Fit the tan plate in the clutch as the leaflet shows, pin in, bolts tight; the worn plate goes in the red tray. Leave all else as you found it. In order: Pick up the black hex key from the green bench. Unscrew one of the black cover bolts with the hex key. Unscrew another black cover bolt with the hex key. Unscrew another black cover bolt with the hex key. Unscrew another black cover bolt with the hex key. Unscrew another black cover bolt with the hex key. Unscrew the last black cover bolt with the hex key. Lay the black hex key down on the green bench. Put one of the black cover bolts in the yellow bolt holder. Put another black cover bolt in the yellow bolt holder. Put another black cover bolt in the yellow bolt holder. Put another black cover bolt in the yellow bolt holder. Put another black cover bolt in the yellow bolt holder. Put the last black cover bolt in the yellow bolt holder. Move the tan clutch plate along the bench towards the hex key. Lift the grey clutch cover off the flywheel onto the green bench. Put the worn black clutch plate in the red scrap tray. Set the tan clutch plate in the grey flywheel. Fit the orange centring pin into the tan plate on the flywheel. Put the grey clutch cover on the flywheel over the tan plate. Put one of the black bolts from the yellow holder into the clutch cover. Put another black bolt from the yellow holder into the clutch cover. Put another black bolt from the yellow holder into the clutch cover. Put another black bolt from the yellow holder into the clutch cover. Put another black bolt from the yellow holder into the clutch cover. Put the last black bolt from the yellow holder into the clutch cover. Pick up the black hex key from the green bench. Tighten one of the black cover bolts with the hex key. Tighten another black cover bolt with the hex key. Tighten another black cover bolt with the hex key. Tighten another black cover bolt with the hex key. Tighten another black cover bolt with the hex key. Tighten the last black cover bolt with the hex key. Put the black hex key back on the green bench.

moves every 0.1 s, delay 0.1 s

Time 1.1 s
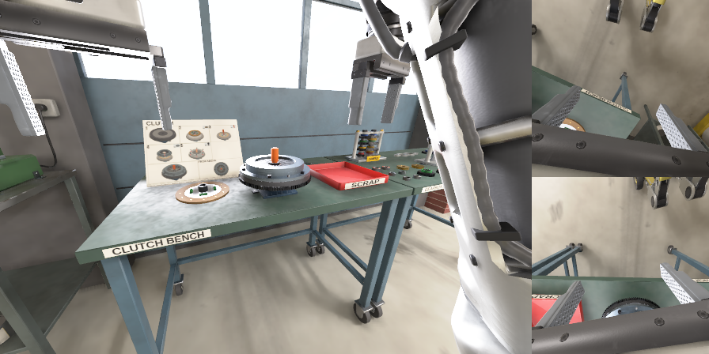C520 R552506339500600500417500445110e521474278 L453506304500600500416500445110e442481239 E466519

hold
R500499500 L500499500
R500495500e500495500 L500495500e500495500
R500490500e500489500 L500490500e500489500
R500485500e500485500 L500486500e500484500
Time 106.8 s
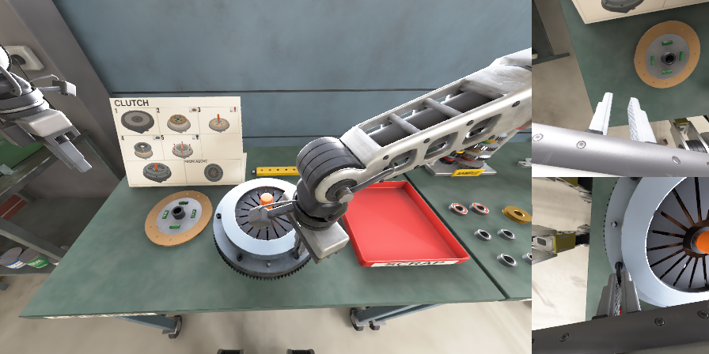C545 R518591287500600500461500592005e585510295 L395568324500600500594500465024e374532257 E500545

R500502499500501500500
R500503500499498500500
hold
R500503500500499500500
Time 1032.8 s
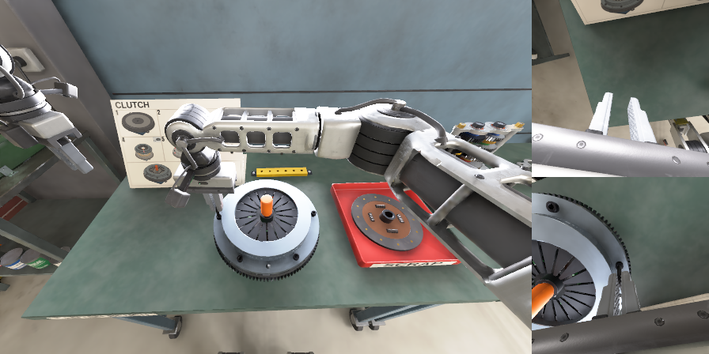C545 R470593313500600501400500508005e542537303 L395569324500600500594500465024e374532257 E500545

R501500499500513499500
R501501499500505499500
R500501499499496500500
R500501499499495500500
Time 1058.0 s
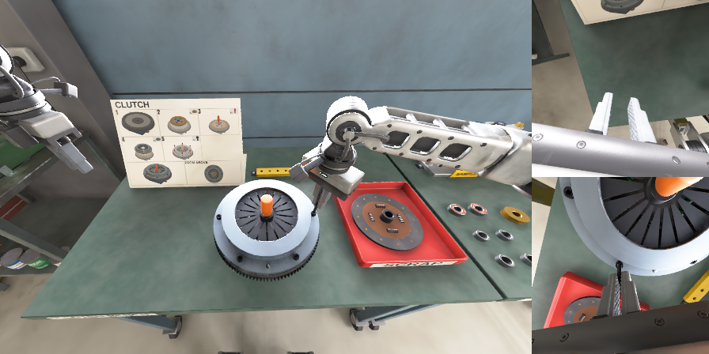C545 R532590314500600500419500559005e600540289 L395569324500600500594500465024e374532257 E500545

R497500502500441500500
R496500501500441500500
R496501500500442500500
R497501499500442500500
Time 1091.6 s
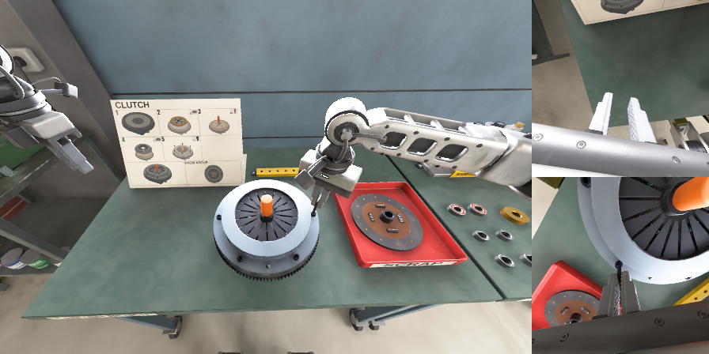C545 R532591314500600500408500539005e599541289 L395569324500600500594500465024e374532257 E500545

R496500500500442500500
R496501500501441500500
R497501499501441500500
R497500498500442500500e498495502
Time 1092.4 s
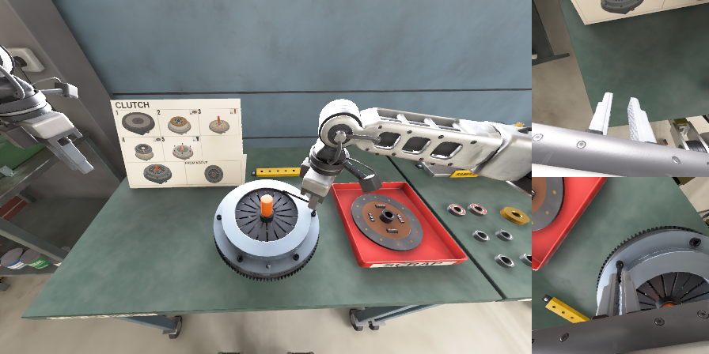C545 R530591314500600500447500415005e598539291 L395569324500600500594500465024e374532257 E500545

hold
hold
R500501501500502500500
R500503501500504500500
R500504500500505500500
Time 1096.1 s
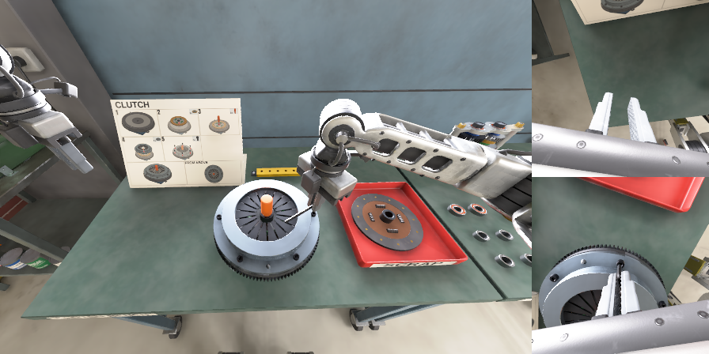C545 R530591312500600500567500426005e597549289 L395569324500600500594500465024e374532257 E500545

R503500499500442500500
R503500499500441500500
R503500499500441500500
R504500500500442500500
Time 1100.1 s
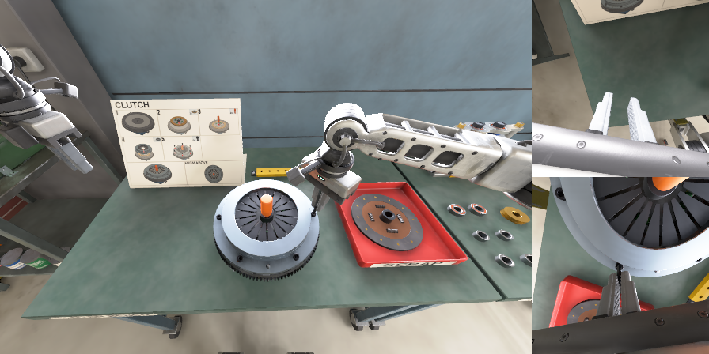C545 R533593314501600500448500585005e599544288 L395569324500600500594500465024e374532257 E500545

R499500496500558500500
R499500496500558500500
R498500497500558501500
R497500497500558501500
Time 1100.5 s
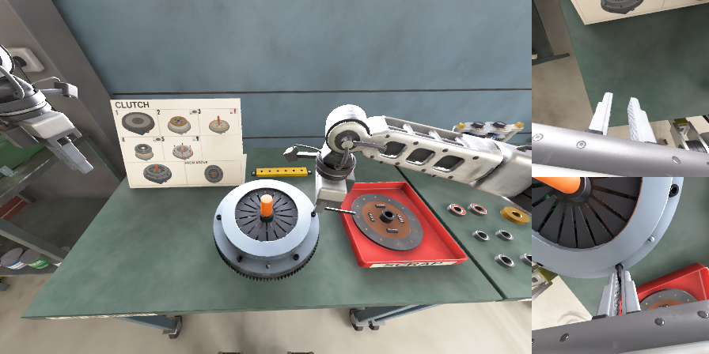C545 R533593312501600500542500591005e600546288 L395569324500600500594500465024e374532257 E500545

R496500498500558501500e499503500
R496500498500558501500e497502501
R495500499500558501500
R495500500500558500500
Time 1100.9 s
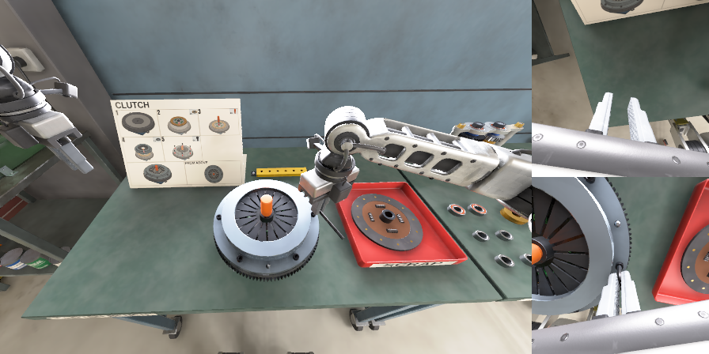C545 R532593311500600500597500525005e599548288 L395569324500600500594500465024e374532257 E500545

R495500501500558500500
R496500502500558501500
R496500502500558501500
R496500503500558500500
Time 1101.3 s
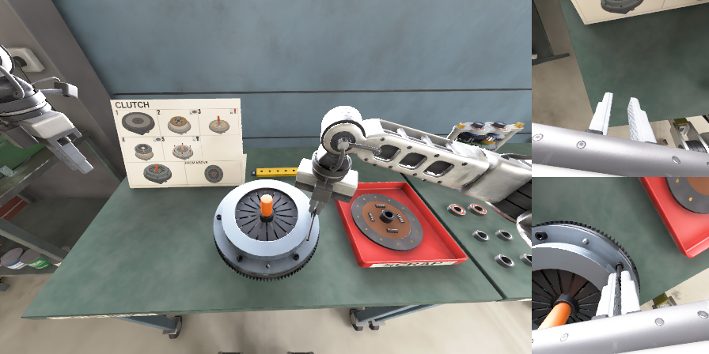C545 R530593311500600499581500442005e597551288 L395569324500600500594500465024e374532257 E500545

R497500503500556500500
R498498503501537500500
R499496501e501496501
R499494501500501501500e501491502
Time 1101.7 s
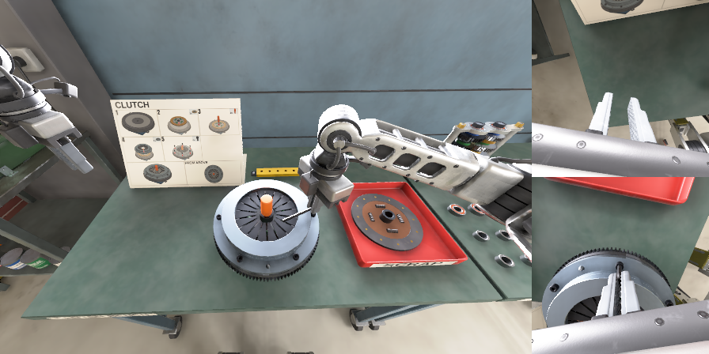C545 R529592312500600500539500408005e596552289 L395569324500600500594500465024e374532257 E500545

R500494500500492501500e502487502
R502497499500471500500e504487501
R502500497500452500500
R503501497500444500500
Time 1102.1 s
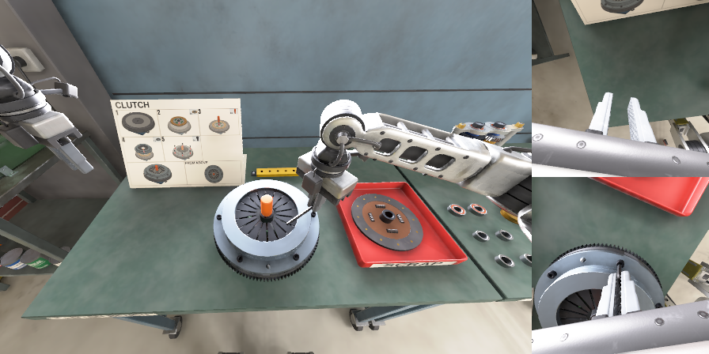C545 R530591312500600500564500423005e597548289 L395569324500600500594500465024e374532257 E500545

R503500498500442500500
R503500499500441500500
R503500500500441500500
R504500500501442500500
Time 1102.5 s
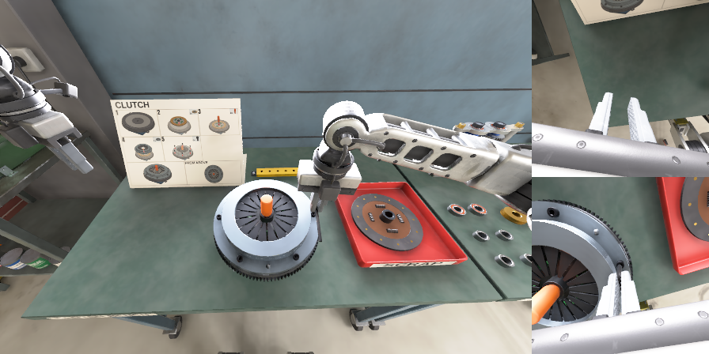C545 R531591311500600499600500501005e598546289 L395569324500600500594500465024e374532257 E500545

R504500501501442500500
R503500502500442500500
R502501503500442500500
R502501503500441500500
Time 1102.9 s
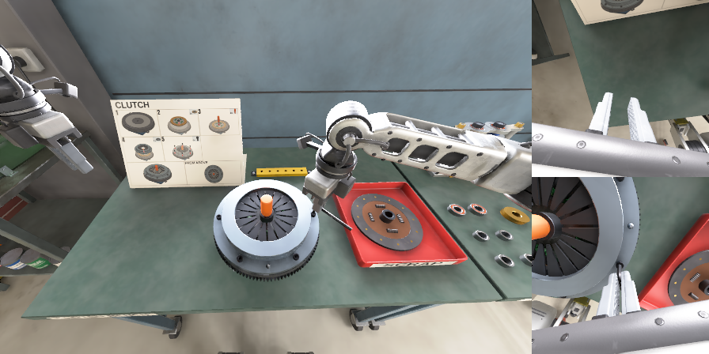C545 R532591312500600500555500584005e600544288 L395569324500600500594500465024e374532257 E500545

R501500503500441500500e500494501
R500500504500442500500
R500500504500442500500
R499500503500441500500
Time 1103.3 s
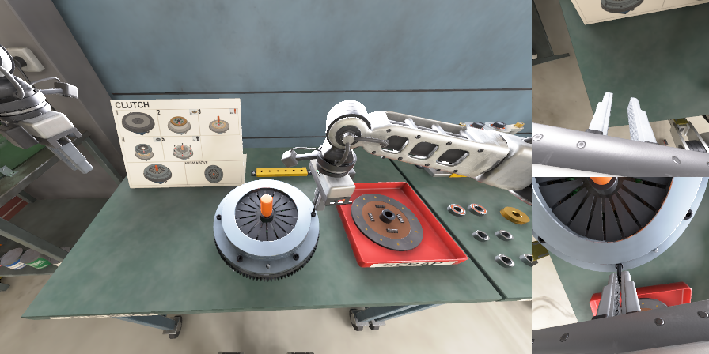C545 R533591313500600500470500595005e600542288 L395569324500600500594500465024e374532257 E500545

R498500503500441500500
R497500502500442500500
R497500502500442500500
R497501501500441500500
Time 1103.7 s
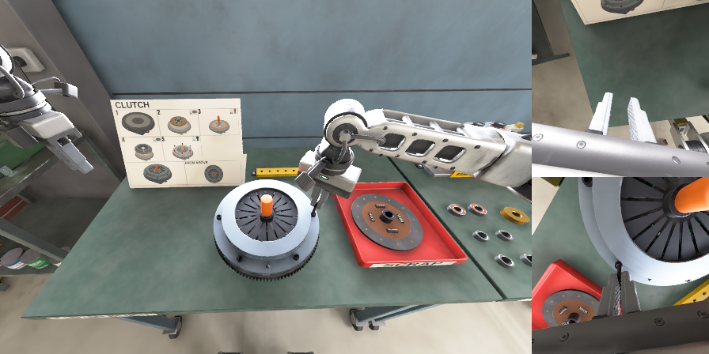C545 R532591314500600500407500537005e599541289 L395569324500600500594500465024e374532257 E500545

R497501500500441500500e499494502
R496500500500442500500
R497500499500442500500
R497500498500441500500
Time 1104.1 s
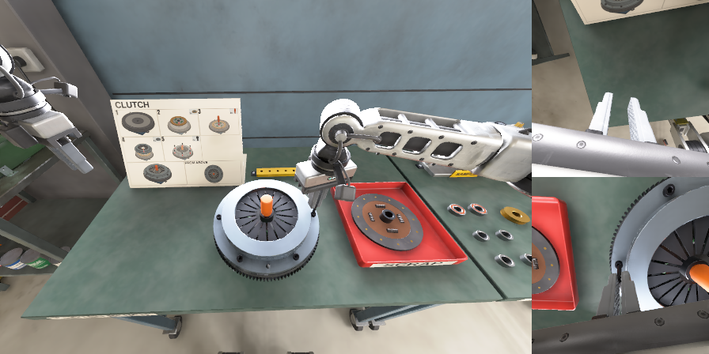C545 R530592314500600500408500461005e598540290 L395569324500600500594500465024e374532257 E500545

R498500498500447500500
R499500499500469500500
R499500499500490500500
hold
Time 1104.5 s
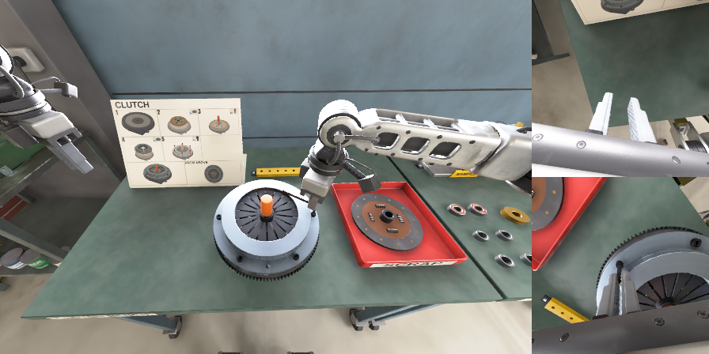C545 R529592314500600500447500415005e597539291 L395569324500600500594500465024e374532257 E500545

R500500500
hold
hold
R501500500500499500500
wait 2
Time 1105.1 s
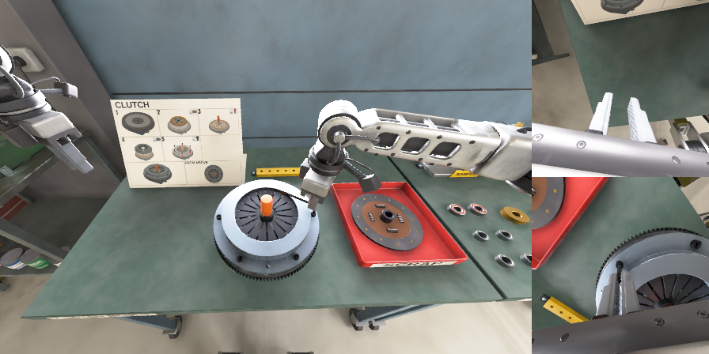C545 R530592314500600500447500415005e597539291 L395569324500600500594500465024e374532257 E500545

hold
R500501500500502501500
R500502501500504501500
R500503501500505500500
R500503500500505500500
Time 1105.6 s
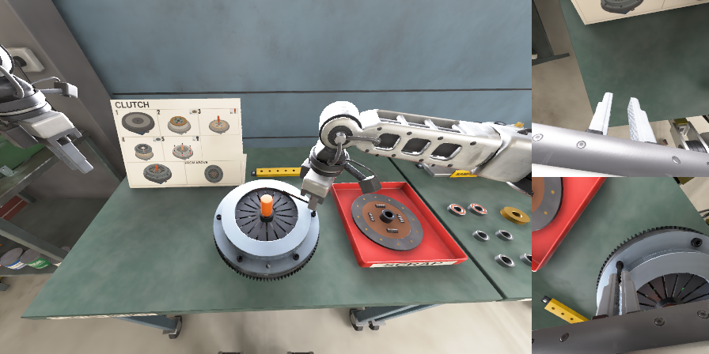C545 R530593314500600500443500418005e598540290 L395569324500600500594500465024e374532257 E500545

R501502501501518500500
R501501502500537500500
R502500502500548500500
R503500501500551500500
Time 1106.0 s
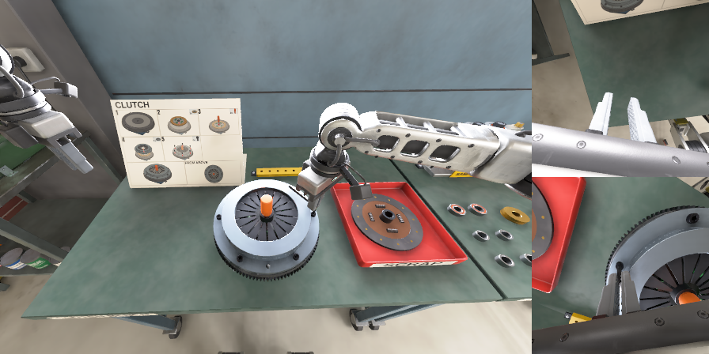C545 R530593314500600500412500453005e598541290 L395569324500600500594500465024e374532257 E500545

R503500501500552500500
R503500500500553500500
R503500500500553500500
R502500499500552500500e503500498
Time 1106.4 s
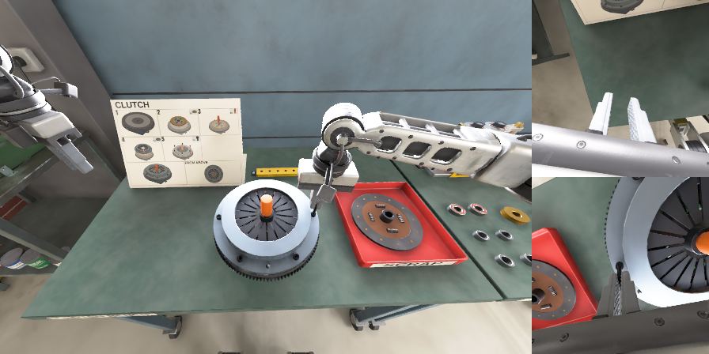C545 R532593314500600500402500520005e599542289 L395569324500600500594500465024e374532257 E500545

R502500499500552500500
R502500498500552500500
R501500498500552500500
R501500497500552500500
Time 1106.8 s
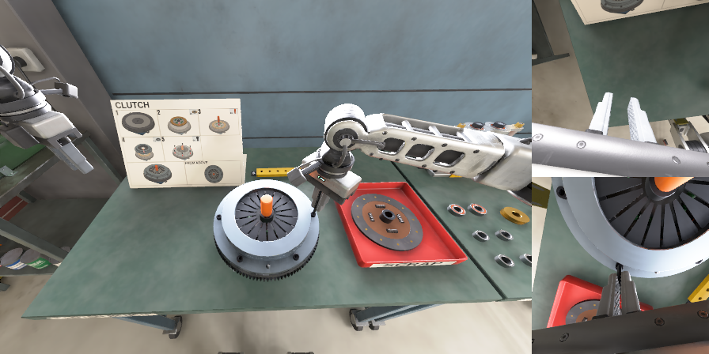C545 R533593313501600500454500589005e600543288 L395569324500600500594500465024e374532257 E500545

R500500497500552500500
R500500497500553500500
R499500497500553500500
R498500497500552500500
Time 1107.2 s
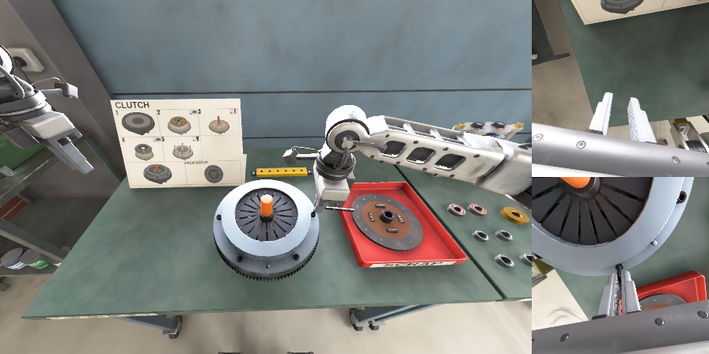C545 R533593312501600500531500595005e600545288 L395569324500600500594500465024e374532257 E500545

R498499498500538500500
R499497500
R500494500500501501500
R500493501501495501500
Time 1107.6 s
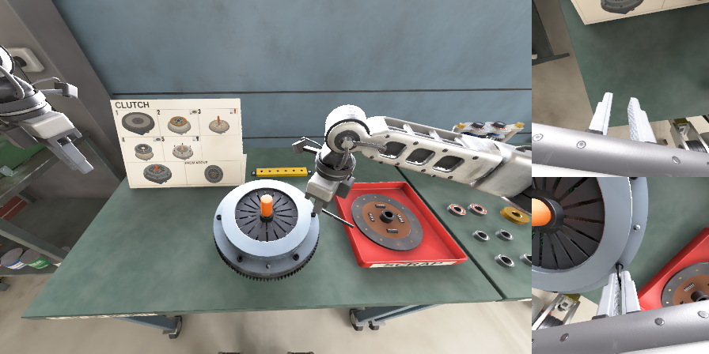C545 R533592312500600499560500580005e600546288 L395569324500600500594500465024e374532257 E500545

R500497501501478500500
R501500502500459500500
R501500503500450500500
R501500503500448500500e501492501
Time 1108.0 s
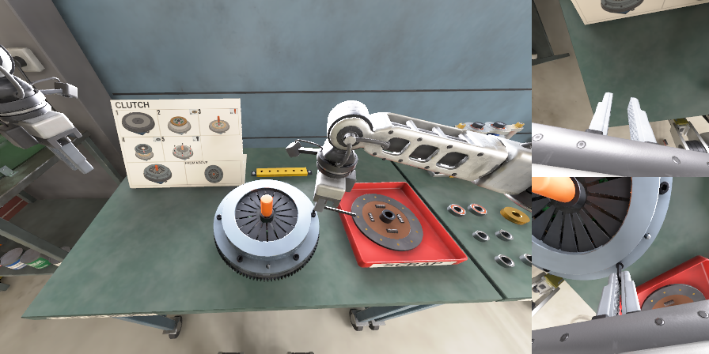C545 R533591312500600500512500599005e600544288 L395569324500600500594500465024e374532257 E500545

R500501503500447499500
R499500503500447500500
R498500503500447500500
R499500503500447500500
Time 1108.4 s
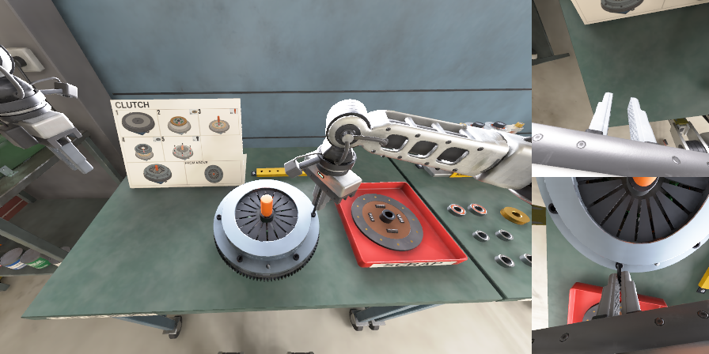C545 R533591314500600500445500584005e600542288 L395569324500600500594500465024e374532257 E500545

R498501502500447500500
R497501501500447500500
R497500501500447500500
R496500500500447500500
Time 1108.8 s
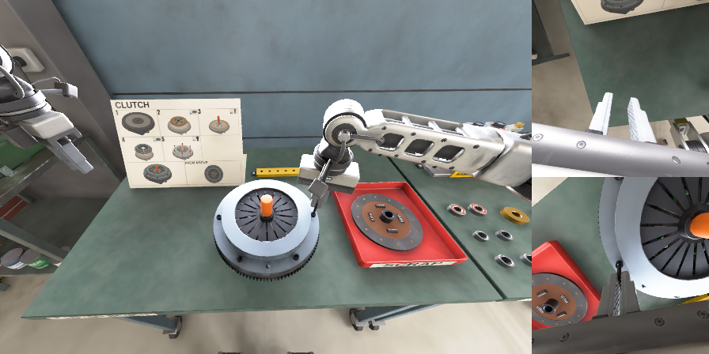C545 R531592314500600500400500509005e599541289 L395569324500600500594500465024e374532257 E500545

R496500500501447500500
R497500499501447500500
R498500498500447500500
R498501498500449500500
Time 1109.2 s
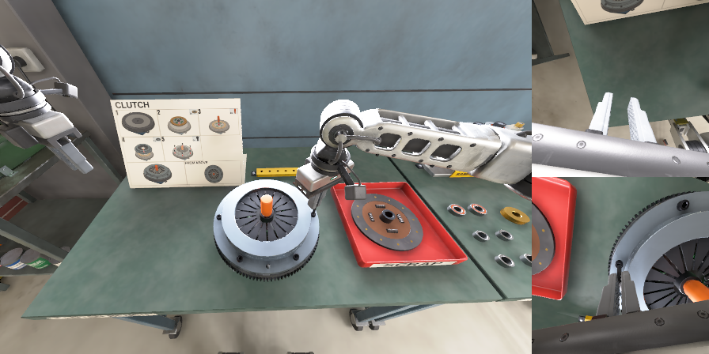C545 R530592314500600500424500435005e598541290 L395569324500600500594500465024e374532257 E500545

R499501499500467500500
R500500500500488500500
hold
R500500500500500500500
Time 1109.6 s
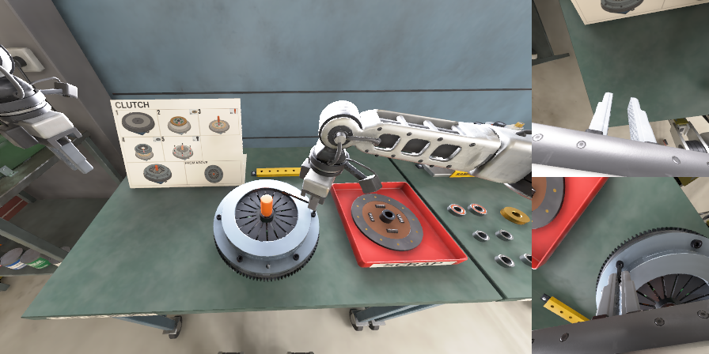C545 R530592314500600500447500415005e598540290 L395569324500600500594500465024e374532257 E500545

hold
R500501500500502500500
R500503500500503500500
R500503500500505500500
R500503500500507500500
R500502501500517500500
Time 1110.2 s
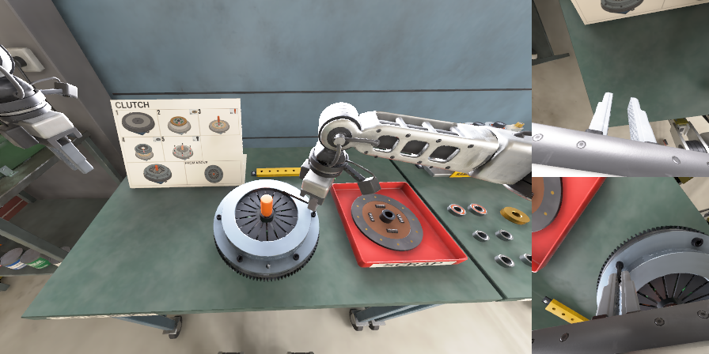C545 R530593314500600500442500419005e598541290 L395569324500600500594500465024e374532257 E500545

R501500501500529500500e500499500
R501500501500534500500
R502500501500535500500
R502500501500533500500
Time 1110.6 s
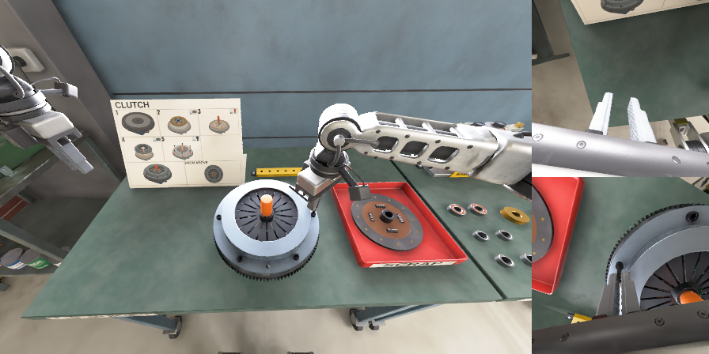C545 R530593314500600500414500450005e598541290 L395569324500600500594500465024e374532257 E500545

R502500501500529501500
R501500500500528500500
R501500500500527500500
R501500500500527500500
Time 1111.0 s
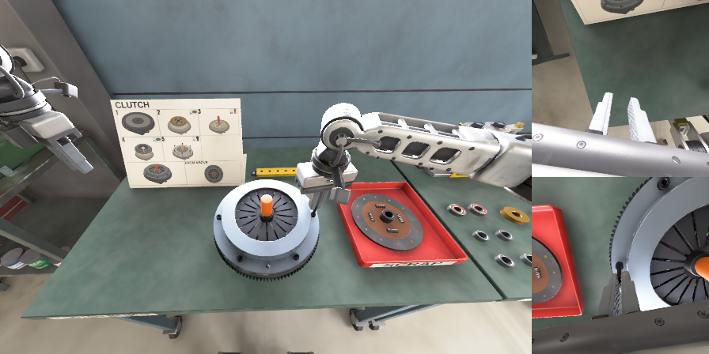C545 R531593314500600500400500493005e598542290 L395569324500600500594500465024e374532257 E500545

R501500500500527501500
R501500500500520500500
R500500500500513500500
R500500500500510500500
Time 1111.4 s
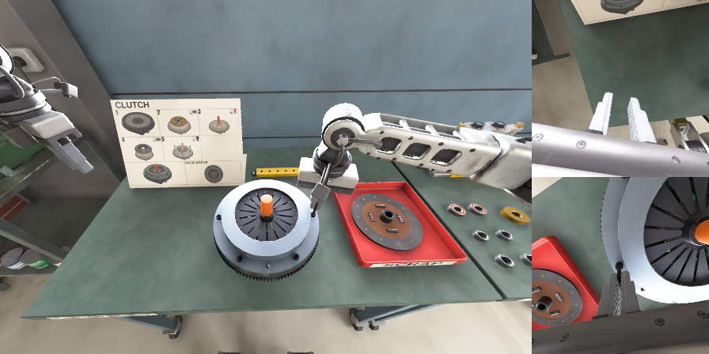C545 R532593314500600500404500526005e599543289 L395569324500600500594500465024e374532257 E500545

R500500500500509501500
R500500500500509501500
R500500500500510500500
R500500499500516500500
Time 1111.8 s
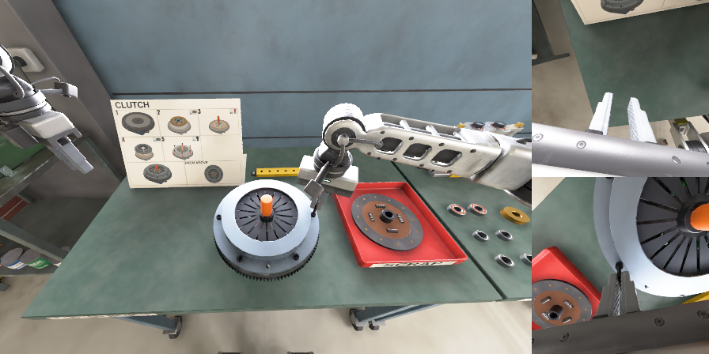C545 R532593314500600500408500540005e599543289 L395569324500600500594500465024e374532257 E500545

R501500499500523500500
R501500499500526500500
R501500499500527500500
R500500498500527501500
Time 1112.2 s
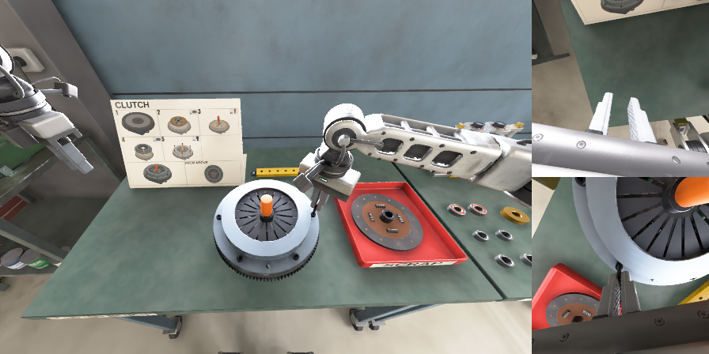C545 R532593314501600500427500569005e599544289 L395569324500600500594500465024e374532257 E500545

R500500498500527501500e501499499
R500500498500527500500
R500500498500527500500
R500500499500521501500
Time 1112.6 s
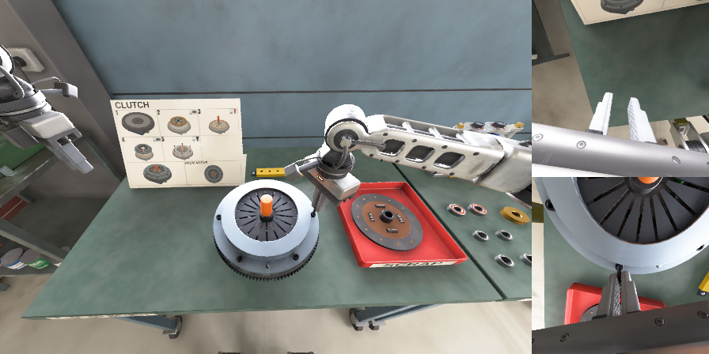C545 R533593313501600500461500592005e600544288 L395569324500600500594500465024e374532257 E500545

R499500499499513501500
R499500499499509500500
R499500499500509500500
R499500499500509501500
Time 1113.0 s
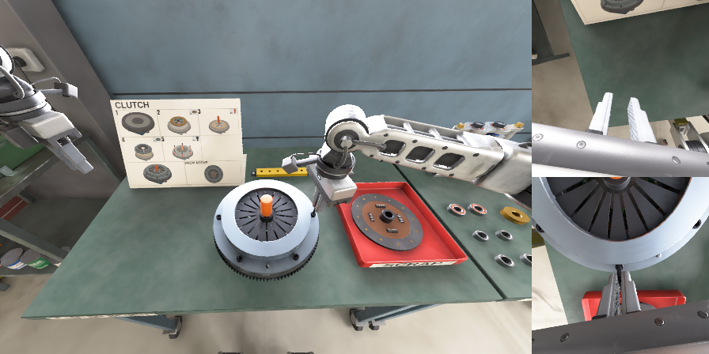C545 R533593313501600500480500598005e600544288 L395569324500600500594500465024e374532257 E500545

R499500499500510501500
R499500499500516501500
R499500498500523500500
R499500498500526500500
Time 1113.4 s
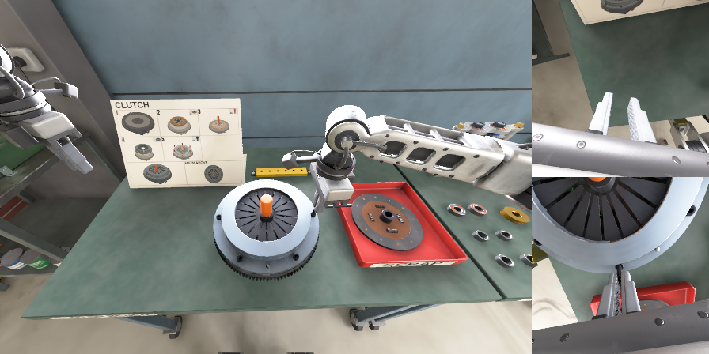C545 R533593313500600500503500600005e600545288 L395569324500600500594500465024e374532257 E500545

R499500498500527501500
R498500498500527501500
R498500498500527501500
R500500500500497500500
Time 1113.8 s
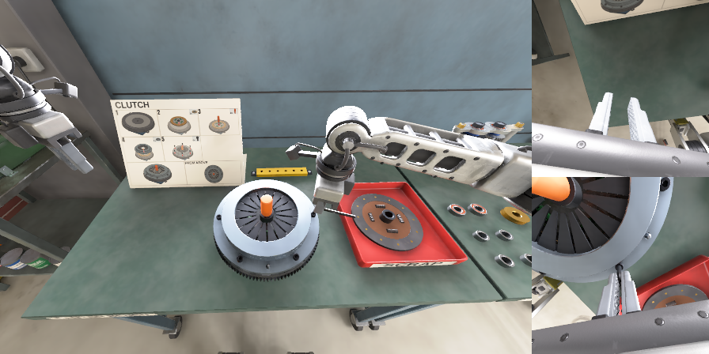C545 R533593312500600500541500591005e600546288 L395569324500600500594500465024e374532257 E500545

hold
hold
hold
hold
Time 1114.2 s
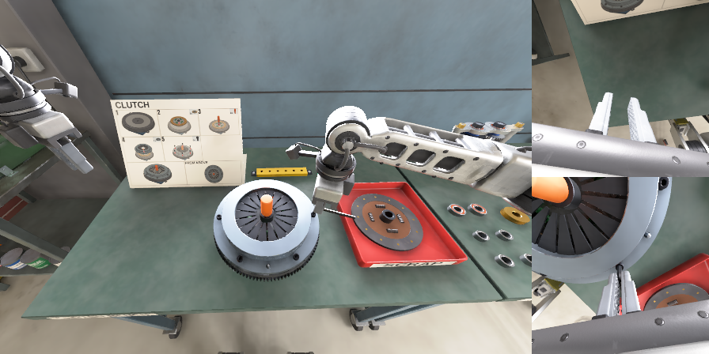C545 R533593312500600500535500594005e600546288 L395569324500600500594500465024e374532257 E500545

R500500500500498500523
R502501500500497500500
R511501497
R520501493
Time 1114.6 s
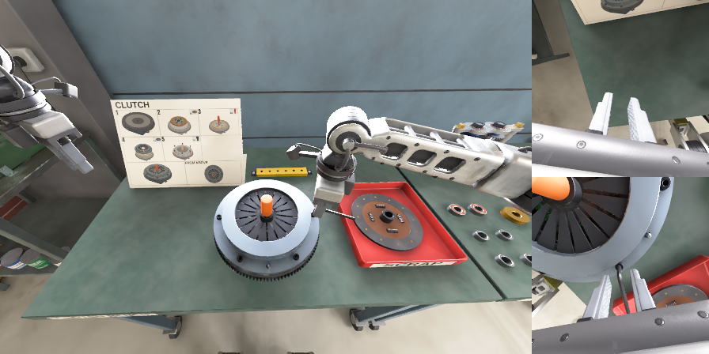C545 R535594311500600500532500595028e602546286 L395569324500600500594500465024e374532257 E500545

R526500491
R528500491
R523500493
R515500495
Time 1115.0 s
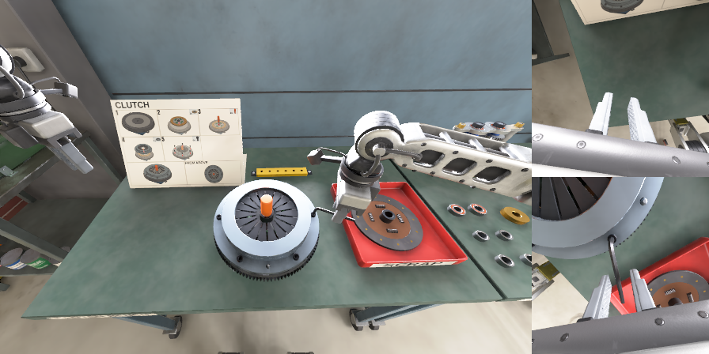C545 R545594308500600500532500595028e609545279 L395569324500600500594500465024e374532257 E500545

R507500497
hold
hold
hold
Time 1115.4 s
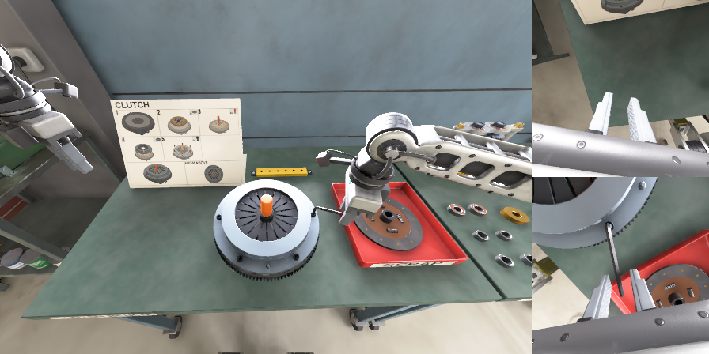C545 R548594307500600500532500595028e612544276 L395569324500600500594500465024e374532257 E500545

hold
R501500500500500500472
hold
R500500500
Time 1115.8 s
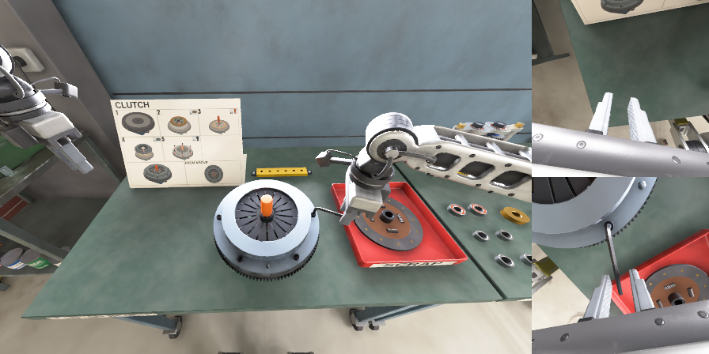C545 R548594307500600500532500595005e612544276 L395569324500600500594500465024e374532257 E500545

hold
R499500500500501500500
R496500493500514500500
R491500484500531500500
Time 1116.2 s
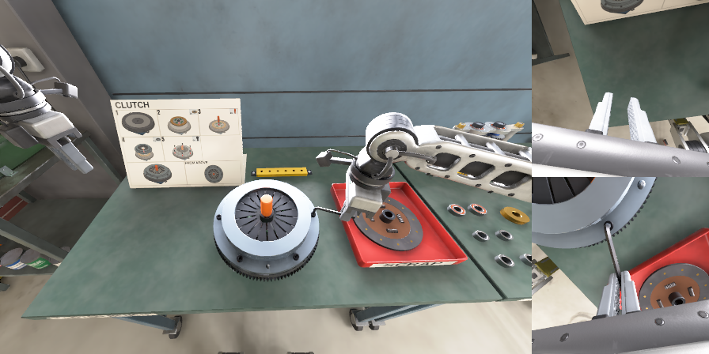C545 R547594306501600500540500592005e612545276 L395569324500600500594500465024e374532257 E500545

R485500480500541501500
R481500480499544501500
R478500483499544501500
R475500487499544501500e484506515
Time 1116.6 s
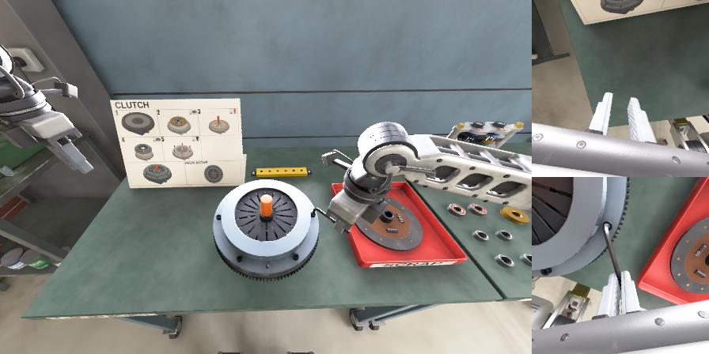C545 R541594298501600500585499552005e609547279 L395569324500600500594500465024e374532257 E500545

R472500491499545502500e481506517
R470500495500545502500
R469500500500546501500
R469500504500546502500
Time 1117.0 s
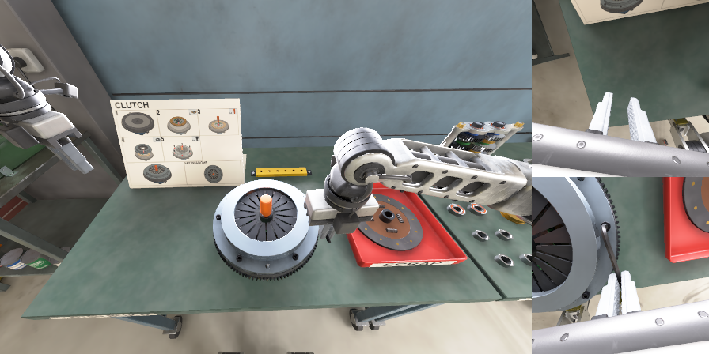C545 R532594295502600500600498499006e602549285 L395569324500600500594500465024e374532257 E500545

R469500509501545502500e477498517
R469499514501545502500e477494517
R470499520502546503500e478500513
R473499524503545503500e480504510
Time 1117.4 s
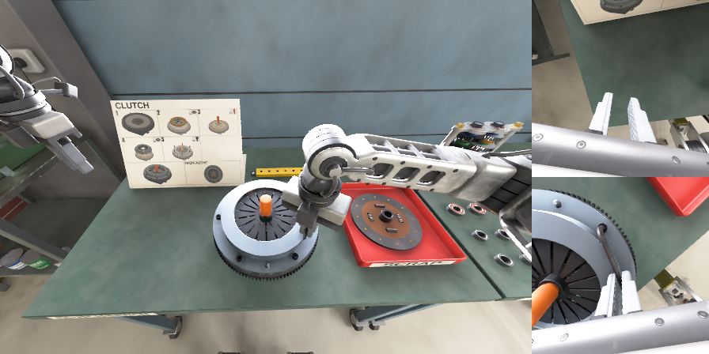C545 R521594299503600498574496433007e590550293 L395569324500600500594500465024e374532258 E500545

R480499521503532503500
R487499515503515503500
R491499512504506503500
hold
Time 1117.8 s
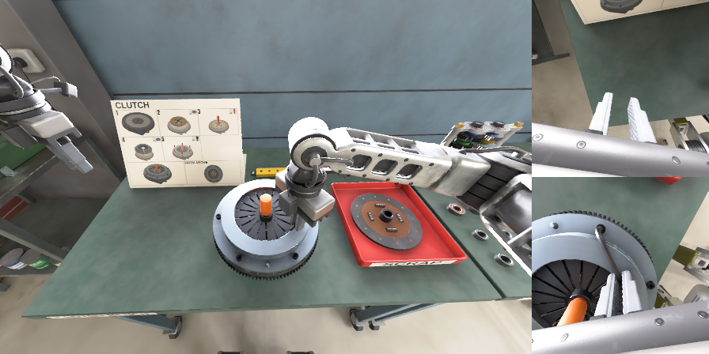C545 R518594302502600497555496416008e586551295 L395568324500600500594500465024e373532258 E500545

R492499511504504503520
hold
R495500505
hold
